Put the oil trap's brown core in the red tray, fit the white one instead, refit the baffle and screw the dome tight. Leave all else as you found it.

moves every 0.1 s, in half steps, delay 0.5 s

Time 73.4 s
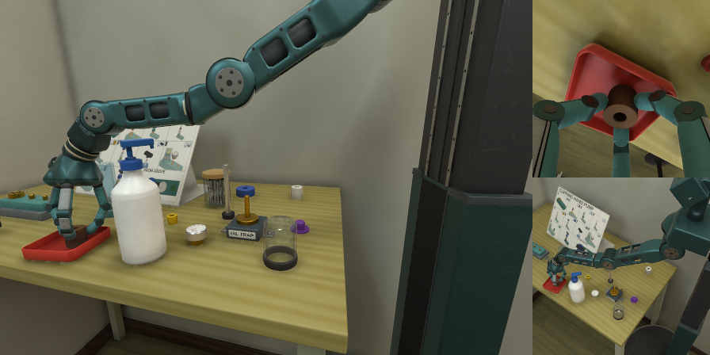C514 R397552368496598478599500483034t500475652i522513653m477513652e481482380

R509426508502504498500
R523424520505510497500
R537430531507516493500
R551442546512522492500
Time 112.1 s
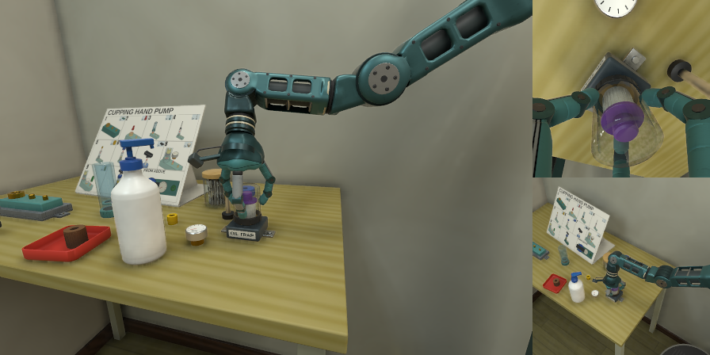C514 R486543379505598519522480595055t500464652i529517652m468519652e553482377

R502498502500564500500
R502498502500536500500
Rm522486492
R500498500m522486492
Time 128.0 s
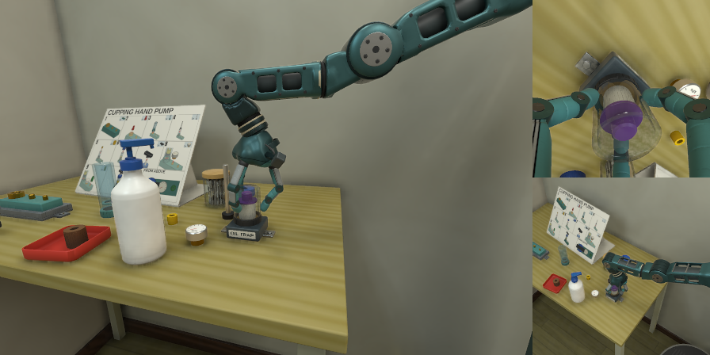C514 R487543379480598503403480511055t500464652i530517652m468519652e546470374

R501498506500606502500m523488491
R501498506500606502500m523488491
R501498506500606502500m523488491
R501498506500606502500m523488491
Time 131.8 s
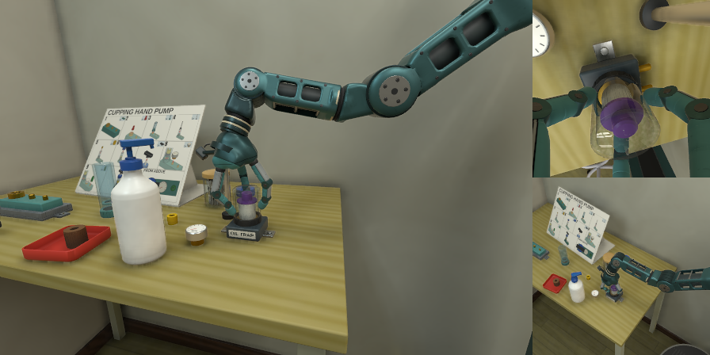C514 R487543380518598510583479552059t500460652i531518652m468518652e556487376

R500444498t500497500m495503500
R502430498
R508424499t500501500
R516424499m501499500
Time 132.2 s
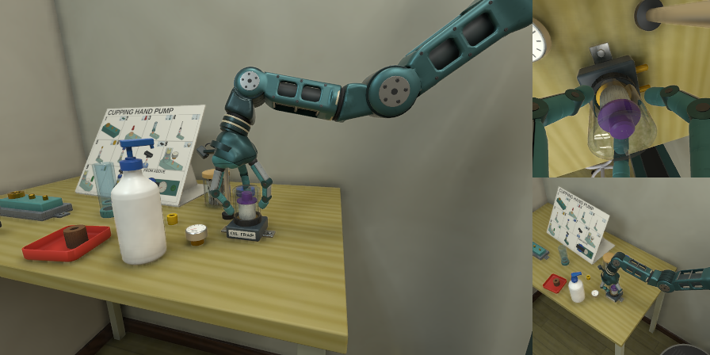C514 R486542381518598510584480550064t500457652i533519652m466520653e556487376

R533428498500500500500
R543436496
R539452497
R527468499
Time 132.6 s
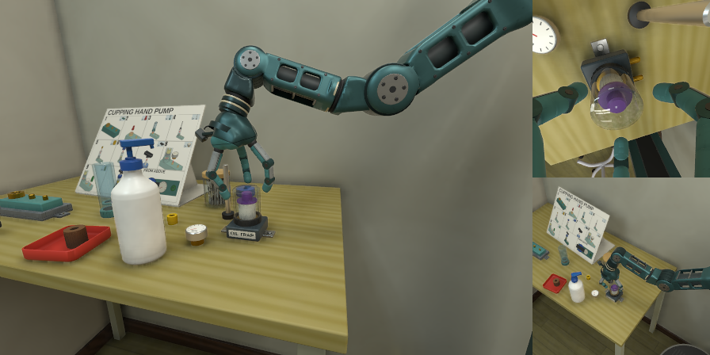C514 R487529380517598510584480550081t500451652i541524652m457525652e555485376

R513486498
hold
R498500500500500500500
hold
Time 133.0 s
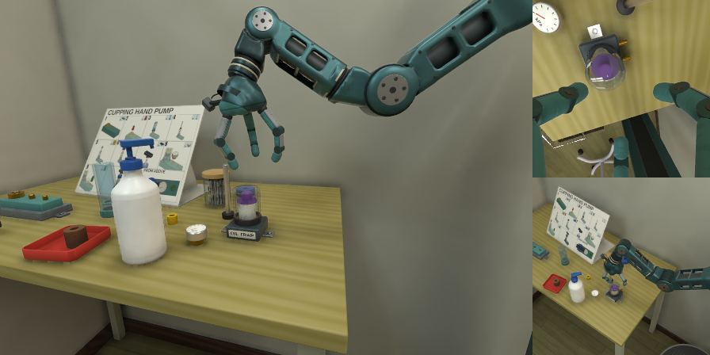C514 R493515380516598510585481550080t500451652i541524652m458524652e556487376

hold
hold
hold
hold
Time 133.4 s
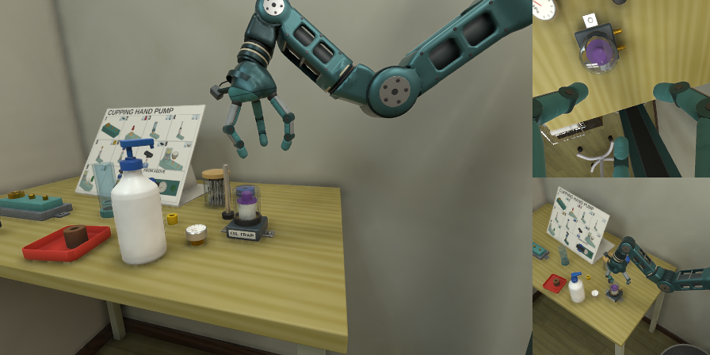C514 R496511379517598510584480550080t500451652i541524652m458524652e556487376

hold
hold
hold
hold
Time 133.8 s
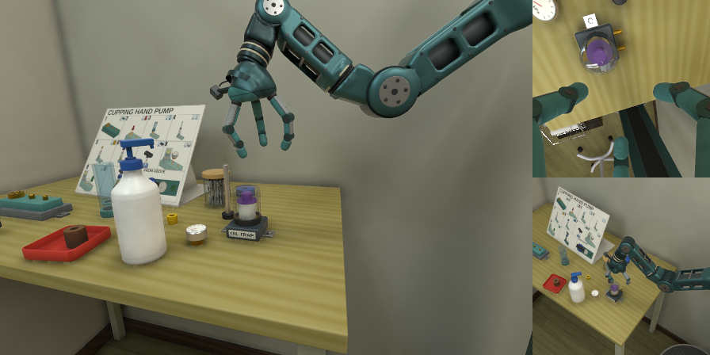C514 R496511379517598510585480550080t500451652i541524652m458524652e556487376

hold
hold
hold
hold
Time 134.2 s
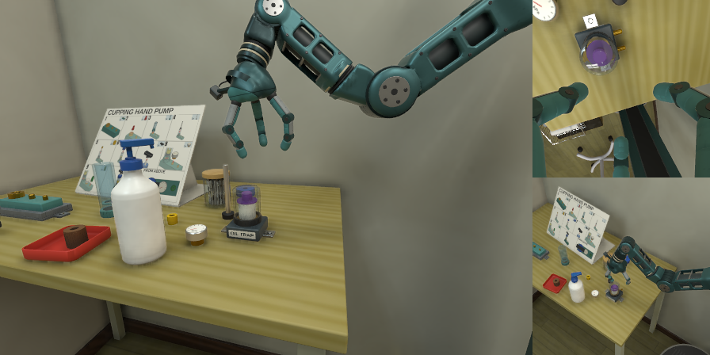C514 R496511379517598510585480550080t500451652i541524652m458524652e556487376

hold
hold
hold
hold
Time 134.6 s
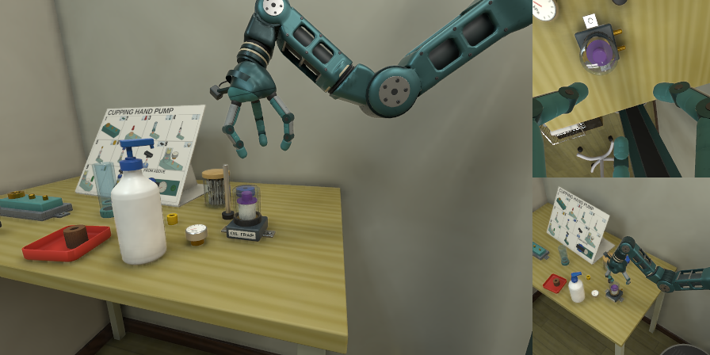C514 R496511379517598510585480550080t500451652i541524652m458524652e556487376

done
